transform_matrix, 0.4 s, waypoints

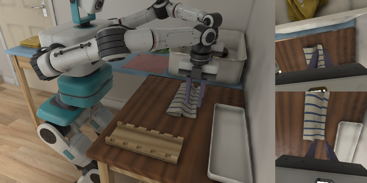R 560 -70 75, 0 0 -100, 100 -6 0, 35. L 576 171 74, 0 0 -100, 100 -6 0, 22. Base. Camera 594 -775 516, -30 81 -50, 94 34 -1
right matrix: 0.064 0.998 0.003 0.560 0.998 -0.064 -0.004 -0.070 -0.004 0.003 -1.000 0.075; gripper: 0.035
left matrix: 0.061 0.998 -0.001 0.576 0.998 -0.061 0.001 0.171 0.001 -0.001 -1.000 0.074; gripper: 0.022
base: 0.000 0.000 0.000

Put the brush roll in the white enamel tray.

right matrix: 0.061 0.998 0.001 0.493 0.998 -0.061 0.003 -0.070 0.003 0.001 -1.000 0.071; gripper: 0.085
left matrix: 0.068 0.998 0.001 0.509 0.998 -0.068 0.000 0.181 0.000 0.001 -1.000 0.071; gripper: 0.088
base: 0.000 0.000 0.001
